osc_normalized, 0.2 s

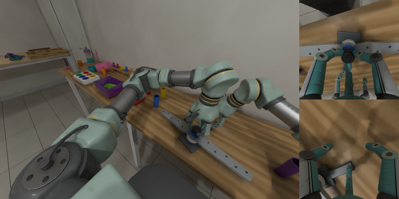R 600 62 907, 13 38 -92, 20 -92 -35, 92, tips 0 -54 147, 47 27 147, -46 27 147. L 433 82 949, 0 0 -100, -28 96 0, 26, tips 0 18 146, 20 -12 146, -18 -12 146. Base. Camera 91 57 1315, 61 51 -60, 64 -77 0

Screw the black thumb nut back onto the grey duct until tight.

[0.000, 0.000, 0.000, 0.000, 0.000, 0.000, -0.45, 0.000, 0.000, 0.000, 0.000, 0.000, 0.000, 0.000, 0.000, 0.000, 0.003, 0.001, -0.016, 0.000, 0.000, 0.000, 0.83, 0.000, 0.000, 0.000, 0.000, 0.000, 0.000, 0.000, 0.000, 0.000, 0.000, 0.000, 0.000]
